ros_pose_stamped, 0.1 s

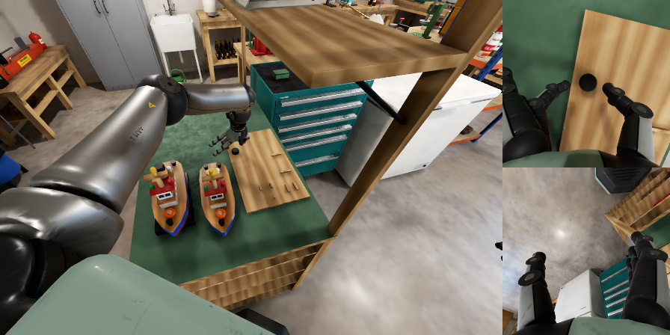R 379 -396 1179, 0 1 -100, 0 100 1, 126, tips 0 -75 145, 23 74 147, 0 74 147, -23 74 147. L 738 355 909, 24 28 -93, 72 -70 -2, 50, tips 0 35 145, 23 -103 129, 0 -33 146, -23 -100 131. Base. Head 22 47. Camera 129 28 1507, 63 25 -74, 37 -93 0
right_pose: {position: {x: 0.3791, y: -0.3961, z: 1.1792}, orientation: {x: -0.001, y: 1.000, z: 0.003, w: 0.000}}
right_gripper: {position: 0.1261}
right_thumb: {thumb_x: 0.0000, thumb_y: -0.0753, thumb_z: 0.1451}
right_index: {index_x: 0.0230, index_y: 0.0737, index_z: 0.1467}
right_middle: {middle_x: 0.0000, middle_y: 0.0737, middle_z: 0.1467}
right_ring: {ring_x: -0.0230, ring_y: 0.0737, ring_z: 0.1467}
left_pose: {position: {x: 0.7381, y: 0.3551, z: 0.9085}, orientation: {x: -0.906, y: -0.380, z: -0.168, w: 0.083}}
left_gripper: {position: 0.0502}
left_thumb: {thumb_x: 0.0000, thumb_y: 0.0351, thumb_z: 0.1448}
left_index: {index_x: 0.0230, index_y: -0.1026, index_z: 0.1290}
left_middle: {middle_x: 0.0000, middle_y: -0.0328, middle_z: 0.1465}
left_ring: {ring_x: -0.0230, ring_y: -0.1001, ring_z: 0.1314}
base: {forward: 0.0000, left: 0.0000, turn_left: 0.000}
head: {pan: 0.377, tilt: 0.827}

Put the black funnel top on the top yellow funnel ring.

right_pose: {position: {x: 0.3789, y: -0.3960, z: 1.1793}, orientation: {x: -0.001, y: 1.000, z: 0.004, w: 0.001}}
right_index: {index_x: 0.0230, index_y: 0.0736, index_z: 0.1468}
right_middle: {middle_x: 0.0000, middle_y: 0.0736, middle_z: 0.1468}
right_ring: {ring_x: -0.0230, ring_y: 0.0736, ring_z: 0.1468}
left_pose: {position: {x: 0.7381, y: 0.3554, z: 0.9070}, orientation: {x: -0.906, y: -0.380, z: -0.168, w: 0.083}}
left_thumb: {thumb_x: 0.0000, thumb_y: 0.0348, thumb_z: 0.1447}
left_index: {index_x: 0.0230, index_y: -0.1026, index_z: 0.1289}
left_middle: {middle_x: 0.0000, middle_y: -0.0333, middle_z: 0.1463}
left_ring: {ring_x: -0.0230, ring_y: -0.1028, ring_z: 0.1286}
base: {forward: -0.0001, left: 0.0001, turn_left: 0.000}
